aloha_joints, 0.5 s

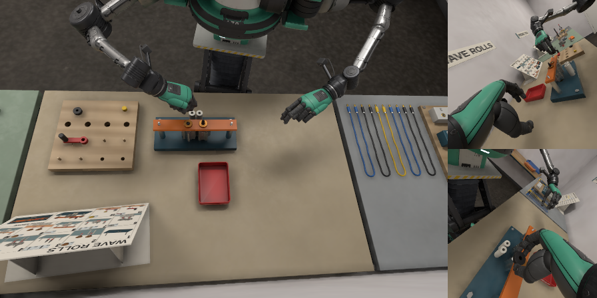R joints 51 55 -45 116 102 -84 -50, 366 -126 178, -1 0 -100, -22 98 1, 23, tips 16 26 124, 24 64 125, 6 63 125, -10 43 56, -22 42 51. L joints 91 114 -109 136 144 -26 -78, 338 243 175, 32 -38 -87, -55 67 -50, 50, tips 15 -14 124, 24 -79 126, 6 -79 126, -10 -41 66, -22 -39 59. Torso joints 320. Base. Camera 827 5 924, -41 3 -91, -13 99 9
[1.586, 1.990, -1.907, 2.375, 2.505, -0.460, -1.355, 0.52, 0.015, -0.014, 0.124, 0.024, -0.079, 0.126, 0.006, -0.079, 0.126, -0.010, -0.041, 0.066, -0.022, -0.039, 0.059, 0.896, 0.953, -0.788, 2.021, 1.786, -1.465, -0.871, 0.24, 0.016, 0.026, 0.124, 0.024, 0.064, 0.125, 0.006, 0.063, 0.125, -0.010, 0.043, 0.056, -0.022, 0.042, 0.051, 0.320, 0.000, 0.000, 0.000]

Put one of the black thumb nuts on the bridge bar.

[1.587, 1.990, -1.908, 2.375, 2.506, -0.461, -1.357, 0.52, 0.015, -0.014, 0.124, 0.024, -0.080, 0.126, 0.006, -0.079, 0.126, -0.010, -0.041, 0.066, -0.021, -0.039, 0.059, 1.042, 0.557, -0.954, 1.867, 1.650, -1.506, -0.780, 0.08, 0.016, 0.039, 0.121, 0.023, 0.058, 0.123, 0.006, 0.056, 0.122, -0.010, 0.042, 0.056, -0.021, 0.042, 0.051, 0.320, 0.000, 0.000, 0.000]
